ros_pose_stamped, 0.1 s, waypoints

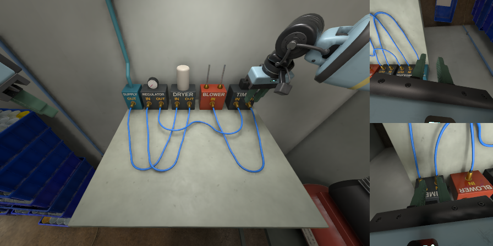R 604 -249 116, 27 2 -96, -9 100 0, 24. L 441 327 195, 28 -9 -96, 30 95 0, 25. Base. Head 0 45. Camera 218 0 378, 70 0 -71, 0 -100 0
right_pose: {position: {x: 0.6036, y: -0.2491, z: 0.1158}, orientation: {x: -0.043, y: 0.990, z: 0.004, w: 0.137}}
right_gripper: {position: 0.0245}
left_pose: {position: {x: 0.4412, y: 0.3275, z: 0.1952}, orientation: {x: 0.150, y: 0.977, z: -0.025, w: 0.147}}
left_gripper: {position: 0.0253}
base: {forward: 0.0000, left: 0.0000, turn_left: 0.000}
head: {pan: 0.000, tilt: 0.793}

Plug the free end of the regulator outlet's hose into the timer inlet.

right_pose: {position: {x: 0.5566, y: -0.2724, z: 0.1378}, orientation: {x: -0.047, y: 0.990, z: 0.004, w: 0.134}}
left_pose: {position: {x: 0.4411, y: 0.3271, z: 0.1956}, orientation: {x: 0.147, y: 0.978, z: -0.023, w: 0.146}}
base: {forward: 0.0001, left: -0.0001, turn_left: 0.000}
head: {pan: -0.002, tilt: 0.789}
